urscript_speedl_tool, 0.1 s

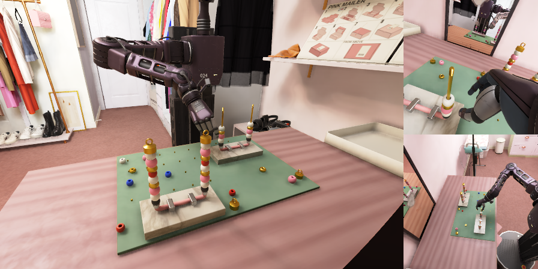R 44 252 587, 41 91 12, 27 0 -96, 17, tips 12 18 105, 13 60 105, 6 36 61, -8 34 54, -19 34 47. Base. Camera 370, 0 41 91, 100 -1 0

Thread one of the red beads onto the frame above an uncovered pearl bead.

speedl(in_tool([-0.039, 0.091, 0.021, -0.27, -0.04, 0.59]), a=5)
rq_move(201)
set_thumb([0.000, 0.000, 0.000])
set_index([0.000, 0.000, 0.000])
set_middle([-0.010, -0.003, 0.012])
set_ring([0.000, 0.000, 0.000])
set_little([0.000, 0.000, 0.000])
set_base([0.000, 0.000, 0.00])
